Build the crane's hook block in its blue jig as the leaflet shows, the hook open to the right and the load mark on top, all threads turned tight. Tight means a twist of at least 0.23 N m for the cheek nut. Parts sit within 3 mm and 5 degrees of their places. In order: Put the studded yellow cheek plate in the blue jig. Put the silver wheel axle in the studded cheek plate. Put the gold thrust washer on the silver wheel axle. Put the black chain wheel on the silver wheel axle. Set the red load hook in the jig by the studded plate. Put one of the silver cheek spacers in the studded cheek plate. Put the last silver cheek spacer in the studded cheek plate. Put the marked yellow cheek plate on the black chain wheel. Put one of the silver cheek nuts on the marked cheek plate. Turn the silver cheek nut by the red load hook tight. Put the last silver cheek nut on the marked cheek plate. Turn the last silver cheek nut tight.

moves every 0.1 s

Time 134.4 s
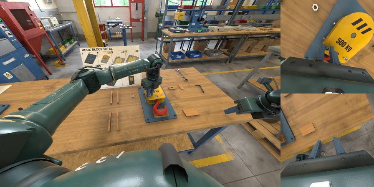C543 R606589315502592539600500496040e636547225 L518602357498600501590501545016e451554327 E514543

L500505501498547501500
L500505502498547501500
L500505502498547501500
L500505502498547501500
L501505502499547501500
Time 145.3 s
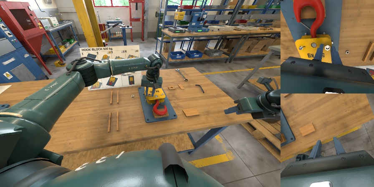C543 R606589315502592539600500496040e636547225 L518602357498600501400498501025e450545328 E514543

L500500500502441499500
L500500500502440499500
L500500500502440499500
L500500500503441499500
L500500500503442499500
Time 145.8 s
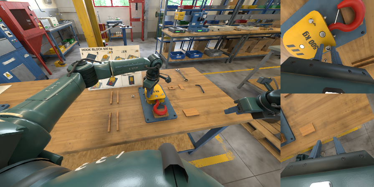C543 R606589315501592539600500496040e636547225 L518602357498600501454500411025e450547327 E514543

L500500500502441499500
L500499500502441499500
L500500500502441499500
L501500500502441499500
L500500500502441499500
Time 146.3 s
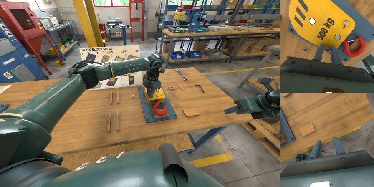C543 R606589315501592539600500496040e636547225 L518602357498600501557502418025e450548327 E514543

L500500499503441499500
L500500499503441499500
L500499500502441499500
L500499500502441499500
L500500500502441499500
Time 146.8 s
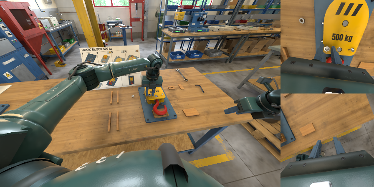C543 R606589315501592539600500496040e636547225 L518602357498600501599502512025e450550327 E514543

L500500500502441499500
L500500500502440499500
L500500500502442499487
L500500500501461500500
L502500500501484500500
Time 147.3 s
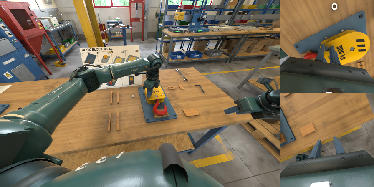C543 R606589315502592539600500496040e636547225 L518602357498600501545500589017e450552327 E514543

L502500501
L502500501500502499500
L502500501500520499500
L502500501499543500500
L502500501498557500500
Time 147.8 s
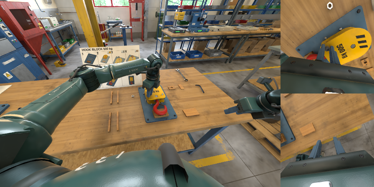C543 R606589315502592539600500496040e636547225 L518602357498600501566500575016e450552327 E514543

L502500501498560501500
L502500501498560501500
L501500501498561501500
L501500501497561501500
L501500501498561501500
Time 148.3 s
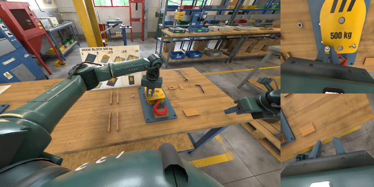C543 R606589315502592539600500496040e636547225 L518602357498600501597502476016e450549327 E514543

L500500501498560501500
L500500501498560501500
L500500501498560501500
L499500501498560501500
L499500502498559501500
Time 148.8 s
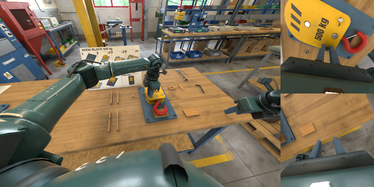C543 R606589315502592539600500496040e636547225 L519602356499600501522501402016e450547328 E514543

L499500502498559502500
L499500502499559501500
L499500503499559501500
L499500503498559501500
L499500504498560501500
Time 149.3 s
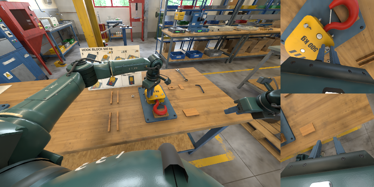C543 R606589315502592539600500496040e636547225 L519602356499600501424499435016e450546328 E514543

L499500504498560501500
L500500504499559501500
L500500504499559501500
L500500504499560501500
L501500504499560501500
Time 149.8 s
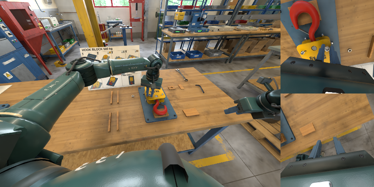C543 R606589315502592539600500496040e636547225 L518602356498600500407498538016e450545328 E514543

L501499504499558501500
L501499504500540500500
hold
L502499504501503500500
hold
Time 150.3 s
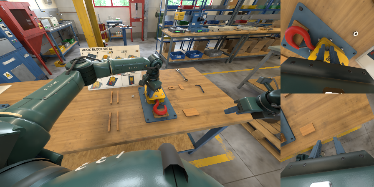C543 R606589315502592539600500496040e636547225 L518602356498600500443499582016e450544328 E514543

hold
L500501501500500500500
hold
hold
hold
L500500500
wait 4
L500500500500500500510
L500500500500500500509
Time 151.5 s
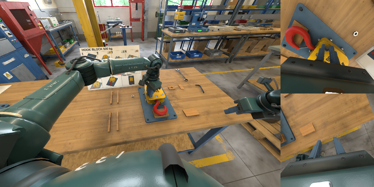C543 R606589315501592539600500496040e636547225 L518602356497600500443499582017e450544328 E514543

hold
hold
L501500501502489499500
L501500503503466499500
L501500503503448499500
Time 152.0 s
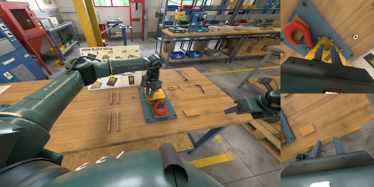C543 R606589315502592539600500496040e636547225 L518602357498600501426498567025e450544328 E514543

L501500501502442499500
L500500500502441498500
L500500500502441499500
L500500500502441499500
L500500500502441499500
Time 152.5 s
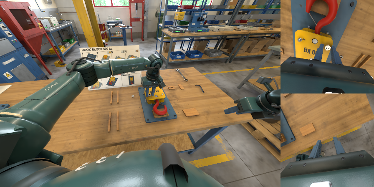C543 R606589315502592539600500496040e636547225 L518602357498600501406499467025e450545328 E514543

L500500500502441499500
L500500500502441499500
L500500500503441499500
L500500500503441499500
L500500500502441499500
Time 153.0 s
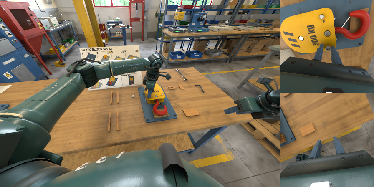C543 R606589315501592539600500496040e636547225 L518602357498600501486501401025e450547327 E514543

L500500500502441499500
L500501500502441499500
L500501500502441499500
L500500500502440499500
L500500500503440499500
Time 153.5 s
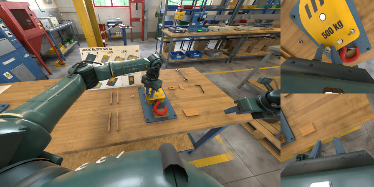C543 R606589315501592539600500496040e636547225 L518602357498600501582502442025e450548327 E514543

L500500499503441499500
L500500500502441499500
L500500500502441499500
L500501500502441499500
L500501499502441499500
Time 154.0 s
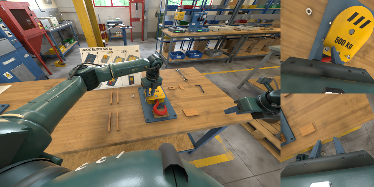C543 R606589315501592539600500496040e636547225 L518603357498600501589501546025e450550327 E514543

L500500500502441499500
L501499500502452499487
L501500500501475500500
L500500500500493500500
hold
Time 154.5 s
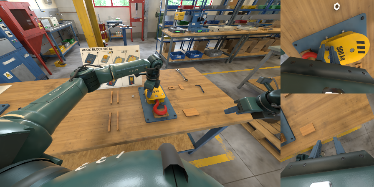C543 R606589315502592539600500496040e636547225 L518602357498600501542500591017e451552327 E514543

hold
hold
L501500502500511500500
L501500502499534500500
L501500502498552500500
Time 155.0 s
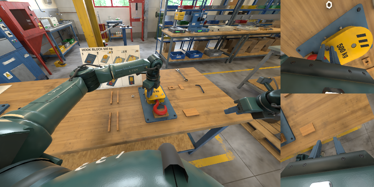C543 R606589315502592539600500496040e636547225 L518602357498600501568501573016e450551327 E514543

L501500502498559501500
L501500502498561501500
L501500502498561501500
L501500502498560501500
L500500502498560501500
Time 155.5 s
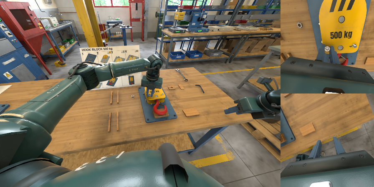C543 R606589315502592539600500496040e636547225 L518603357498600501596502474016e450549327 E514543

L500500502498560501500
L500500502498560501500
L500500502498560501500
L500500502498560501500
L500500502498560501500
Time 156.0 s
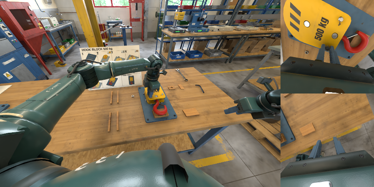C543 R606589315502592539600500496040e636547225 L518603356498600501522501402016e450547328 E514543

L500500502498560501500
L500500502498561501500
L500500503498561500500
L500500503498560500500
L500500503498559501500
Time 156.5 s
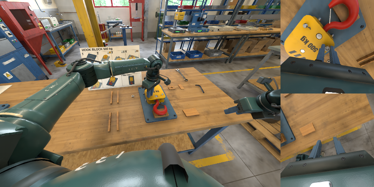C543 R606589315502592539600500496040e636547225 L518603356499600501423499436016e450546328 E514543

L500500503498560501500
L500500503498560501500
L500500503499560501500
L500500503499560501500
L500500503498561501500
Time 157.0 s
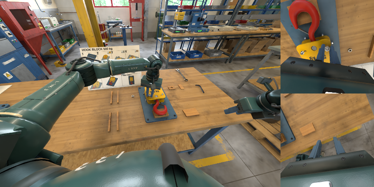C543 R606589315502592539600500496040e636547225 L518603356499600501407498538016e450545328 E514543

L500500503498561501500
L501500503499549501500
L501500503500526501500
hold
L501500503501502500500
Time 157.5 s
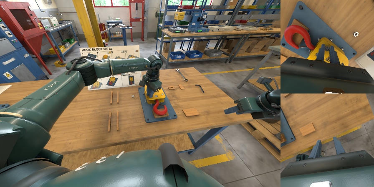C543 R606589315502592539600500496040e636547225 L518603356498600500441499581016e450544328 E514543

hold
L500500500500500500500
hold
hold
hold
L500500501500500500510
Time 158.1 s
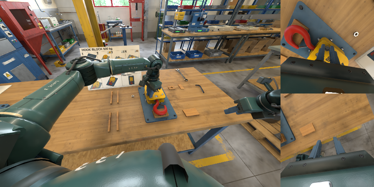C543 R606589315502592539600500496040e636547225 L518603356498600500441499581017e450544328 E514543

L500500500500500500509
hold
L500500500
L500500501501494500500
L501500502502472499500
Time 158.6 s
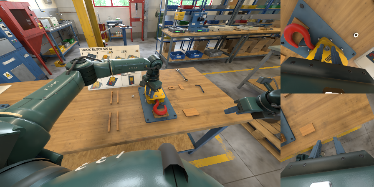C543 R606589315502592539600500496040e636547225 L518603356498600501435498576025e450544328 E514543

L501500502503452499500
L500500502502443499500
L500500500502441499500
L500500500502440499500
L500500500502441499500
